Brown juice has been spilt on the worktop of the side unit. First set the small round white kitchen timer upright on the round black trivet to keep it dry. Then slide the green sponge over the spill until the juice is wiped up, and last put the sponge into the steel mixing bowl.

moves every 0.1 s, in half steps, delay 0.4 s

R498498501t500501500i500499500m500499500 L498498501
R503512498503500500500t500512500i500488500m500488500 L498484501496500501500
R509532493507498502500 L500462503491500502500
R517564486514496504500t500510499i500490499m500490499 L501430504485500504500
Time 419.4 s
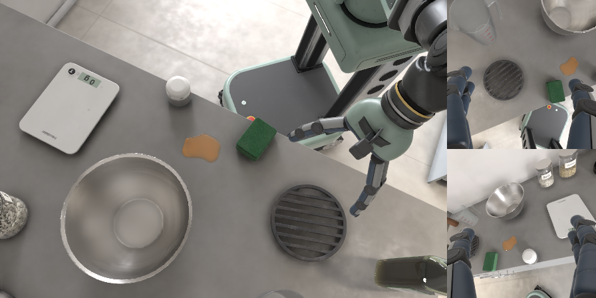C571 R469622376474555420420535550126t500425646i512574647m488574647e505598438 L553633287465590475436496576126t500575645i512426647m488426647e579590324

R525590480521494507500t500507499i500490499m500490499 L502402509478500505500
R531612475525492509500t500506500i500496500m500496500 L503382513473500508500
R536622472527492509500t500506500i500495500m500495500 L504374518471500508500
R538628470527492509500t500499501i500496501m500496501 L502384519473500508500
R538628470529492508500t500510502i500486501m500486501 L504406518478500505500
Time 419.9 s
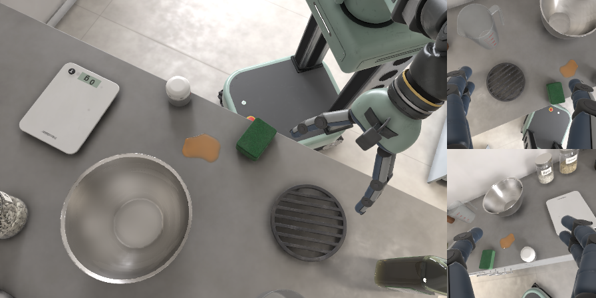C571 R471628375474558423419531550105t500438646i512560647m488560647e506600436 L553627287464588470436500577126t500575645i512426647m488426647e580587326

R536630472530492509500t500502500i500499500m500499500 L501436514485500504500
R536630472530492509500t500503500i500498500m500498500 L501464507
R536628472529492511500t500498498i500505499m500505499
R535624473527492509500t500499499
R531610475523492507500
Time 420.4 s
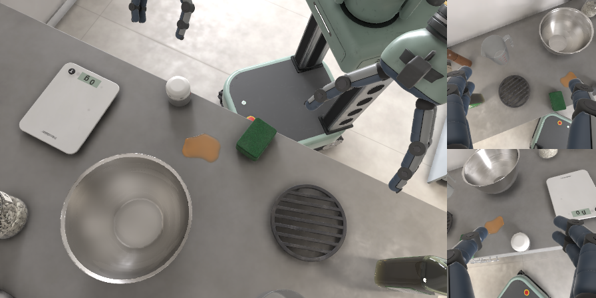C571 R478653369475570433415517550085t500447647i512548647m488548647e511614428 L554605290460580455435510576126t500575645i512426647m488426647e582573335

R524590481517494505500
R516560488511496501500
R508532494
R503512498503500500500
hold
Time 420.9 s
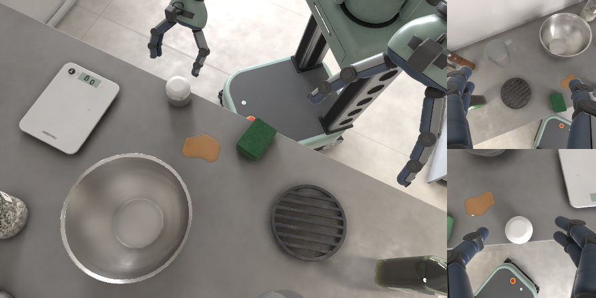C571 R485676364473579444412503547090t500446646i512553647m488553647e517629417 L554602290459579453435511575126t500575645i512426647m488426647e583570337

hold
hold
hold
hold
L497496502
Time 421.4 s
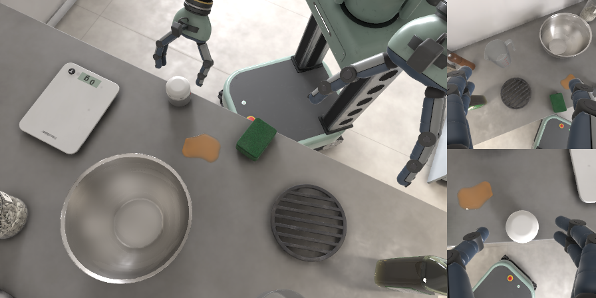C571 R487684363473581448411500546090t500446646i512553647m488553647e519634414 L554602290459579453435511575126t500575645i512426647m488426647e583570337

R497498502
hold
hold
hold
R500502500t500502500i500499500m500499500
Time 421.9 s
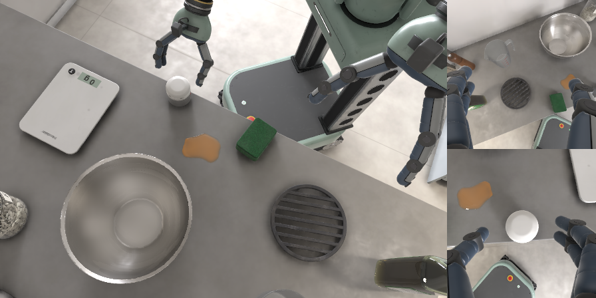C571 R487684363473581448411500546090t500446646i512553647m488553647e519634414 L554602290459579453435511575126t500575645i512426647m488426647e583570337

R498516497t500505500i500497500m500497500
R495534491t500514500i500491501m500491501
R493558488t500504500i500497500m500497500
R492574486t500512500i500489500m500489500
R494574492t500497500i500497500m500497500
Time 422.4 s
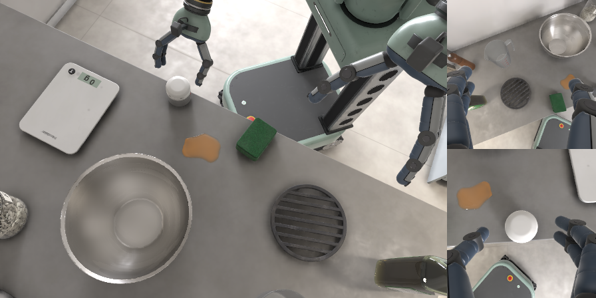C571 R486684363473581448411500546089t500447646i512553646m488553646e518634414 L553602290459579453435511575126t500575645i512426647m488426647e583570337

R496564495t500507500i500492500m500492500
R499550498t500493500i500505500m500505500
R500538500
hold
R498510501
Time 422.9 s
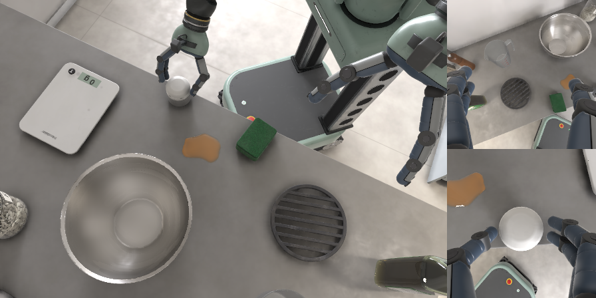C571 R485696361473581448411500546069t500457646i512543647m488543647e517642412 L553602290459579453435511575126t500575645i512426647m488426647e583570337

hold
hold
hold
R498476501t500496500i500503500m500503500
R498450501
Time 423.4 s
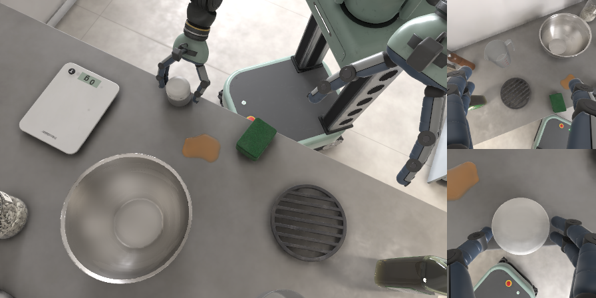C571 R485703360473581448411500546079t500452646i512547647m488547647e517648411 L553602290459579453435511575126t500575645i512426647m488426647e583570337

R498414504i500503500m500503500
R493396511
R471412541
R448444574
R430474601
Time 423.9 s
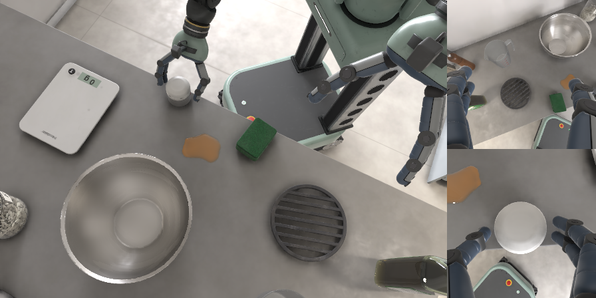C571 R485698360473581448411500546085t500448646i512550647m488550647e517646411 L553602290459579453435511575126t500575645i512426647m488426647e583570337

R424496608
R435528592
R452560568
R471580541
R486582521
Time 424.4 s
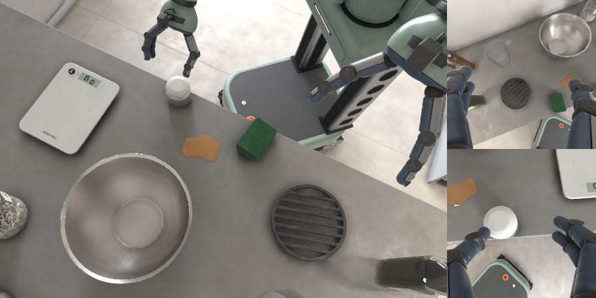C571 R479686369473581448411500546086t500448646i512551647m488551647e513635419 L553602290459579453435511575126t500575645i512426647m488426647e583570337

R496568508
R500550503
R500530503
hold
hold
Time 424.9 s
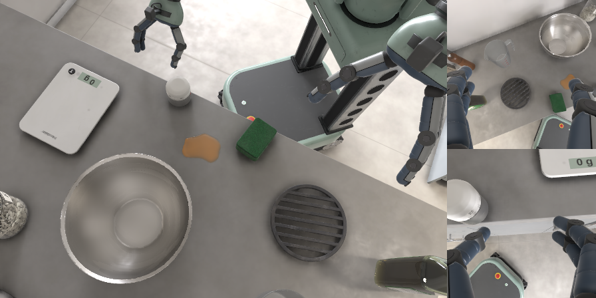C571 R470698382473581448411500546086t500448646i512551647m488551647e505643429 L553602290459579453435511575126t500575645i512426647m488426647e583570337

hold
hold
R500476500
R499450498
R500414497
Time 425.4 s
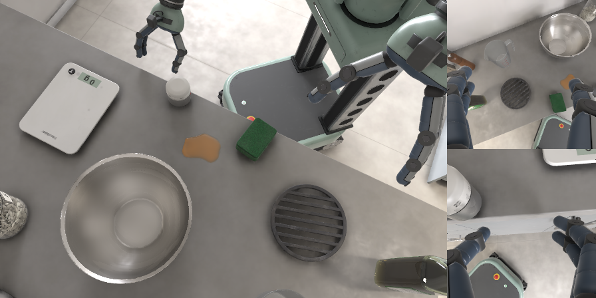C571 R470703383473581448411500546086t500448646i512551647m488551647e505648430 L553602290459579453435511575126t500575645i512426647m488426647e583570337

R507396489
R527412461
R550444428
R569474403
R574496393
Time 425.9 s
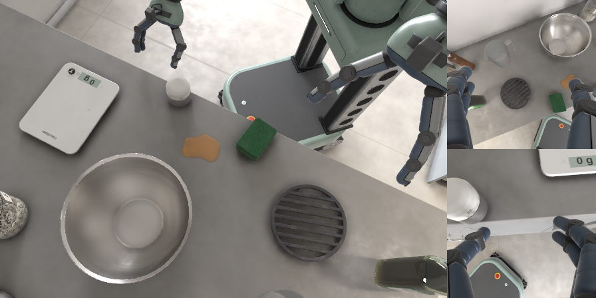C571 R470697383473581448411500546086t500448646i512551647m488551647e506643429 L553602290459579453435511575126t500575645i512426647m488426647e583570337

R564528409
R549560433
R529580462
R514582482
R503568495
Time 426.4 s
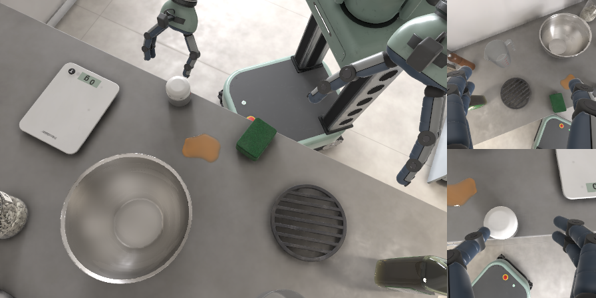C571 R480686367473581448411500546086t500448646i512551647m488551647e513635419 L553602290459579453435511575126t500575645i512426647m488426647e583570337

R500550500
R500530503
hold
hold
hold
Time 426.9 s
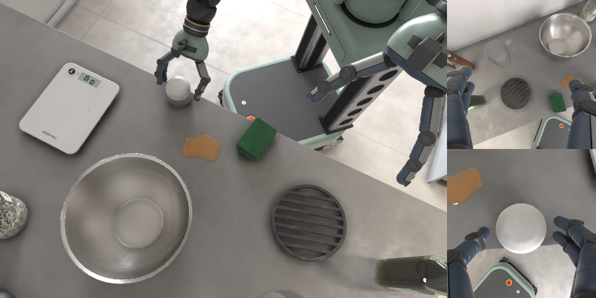C571 R485699360473581448411500546086t500448646i512551647m488551647e517645411 L553602290459579453435511575126t500575645i512426647m488426647e583570337

hold
R498476501
R498448501
R497414502
R491396512
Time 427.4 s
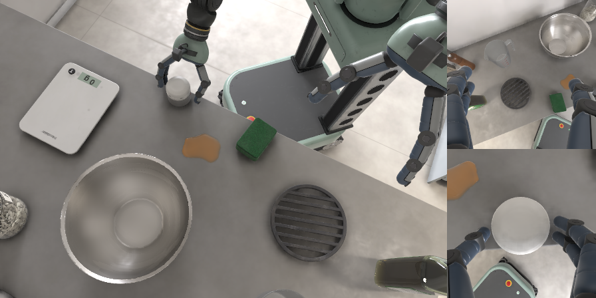C571 R485703360473581448411500546086t500448646i512551647m488551647e517648411 L553602290459579453435511575126t500575645i512426647m488426647e583570337

R471412541
R447444575
R430474601
R423496609
R436528594
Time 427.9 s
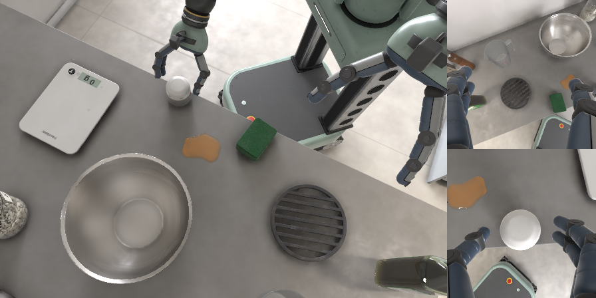C571 R485690361473581448411500546086t500448646i512551647m488551647e517640412 L553602290459579453435511575126t500575645i512426647m488426647e583570337

R453560570
R471580541
R486582521
R493568508
R498550504
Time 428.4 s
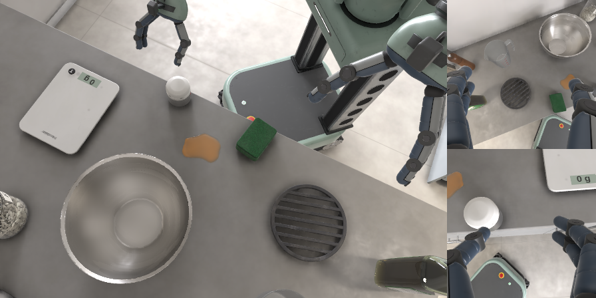C571 R472688379473581448411500546086t500448646i512551647m488551647e508635426 L553602290459579453435511575126t500575645i512426647m488426647e583570337

R500530503
hold
hold
hold
hold
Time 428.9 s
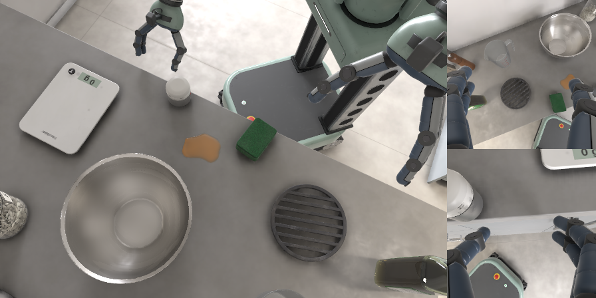C571 R469701383473581448411500546086t500448646i512551647m488551647e505647430 L553602290459579453435511575126t500575645i512426647m488426647e583570337

R500476500
R499450498
R500414497
R507396489
R527412461
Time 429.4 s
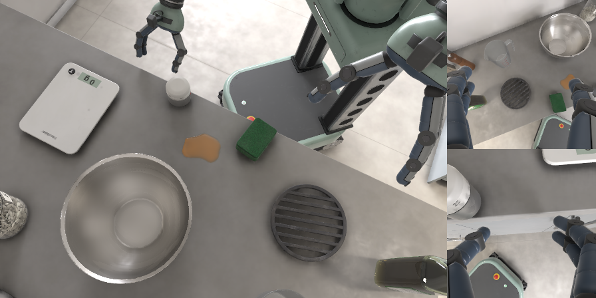C571 R470703383473581448411500546086t500448646i512551647m488551647e505648430 L553602290459579453435511575126t500575645i512426647m488426647e583570337

R550444428
R569474400
R576496392
R565528408
R548560432
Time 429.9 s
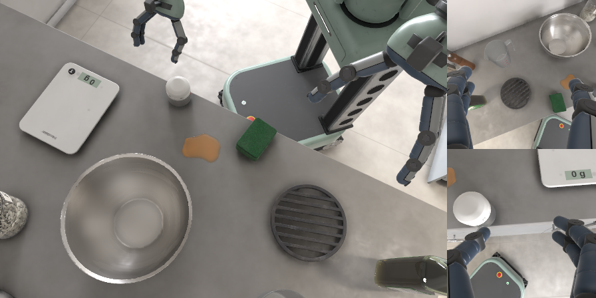C571 R471688381473581448411500546086t500448646i512551647m488551647e507637429 L553602290459579453435511575126t500575645i512426647m488426647e583570337

R526580462
R512582483
R505568496
R501550502
R501530502
